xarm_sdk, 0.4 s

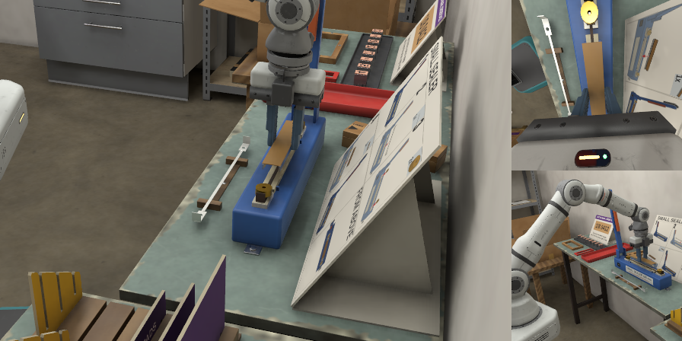R 662 -191 104, -1 1 -100, 94 -34 -1, 28. Base. Camera 506 -1198 592, 10 88 -47, 100 -9 4
arm.set_servo_cartesian([661.7, -191.2, 103.5, -179.6, -0.2, 70.2])
arm.set_gripper_position(217)
base.move(0.0, 0.0, 0.0)

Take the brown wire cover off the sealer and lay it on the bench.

arm.set_servo_cartesian([633.9, -238.0, 119.3, -179.5, -0.1, 49.9])
arm.set_gripper_position(4)
